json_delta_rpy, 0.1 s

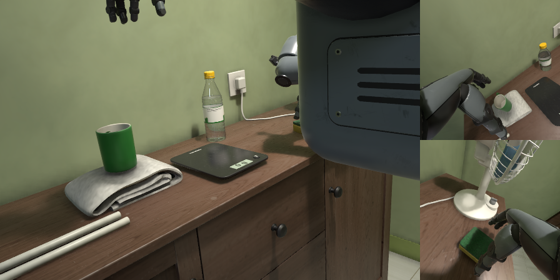R 580 -569 69, 20 -5 -98, -22 -97 0, 94, tips 17 -8 123, 29 101 125, 6 103 125, -18 102 121. L 604 -52 384, 0 0 -100, -100 0 0, 96, tips 17 13 122, 29 -106 123, 6 -107 125, -18 -107 121. Camera -27 343 342, 73 -61 -30, -66 -74 -11

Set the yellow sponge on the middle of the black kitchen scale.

{"right": {"position": {"x": 0.5, "y": 0.0, "z": -10.1}, "grip": 0.76, "index": {"index_x": -0.1, "index_y": -1.4, "index_z": -0.7}, "middle": {"middle_x": 0.0, "middle_y": -1.9, "middle_z": 0.0}, "ring": {"ring_x": 0.1, "ring_y": -1.9, "ring_z": 0.0}}}
